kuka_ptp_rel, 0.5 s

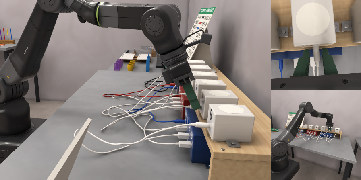R joints 20 47 44 10 64 -22, 741 -281 138, 44 0 -90, 0 -100 0, 23. Torso joints 299. Base. Camera 642 -938 362, -8 96 -28, 100 9 1

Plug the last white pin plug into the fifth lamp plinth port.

PTP_REL {A1 1.96, A2 -7.50, A3 6.97, A4 0.87, A5 0.94, A6 -2.01}
GRIP(51.8)
